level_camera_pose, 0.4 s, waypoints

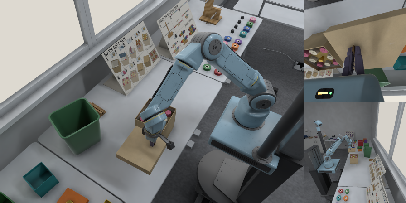R 6 877 514, -1 100 0, -48 0 -88, 4. Base. Camera 1093, 0 76 65, 100 -1 0
R502719379499600500452500412004 B500500500

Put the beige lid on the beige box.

R511715414500600500453500412000
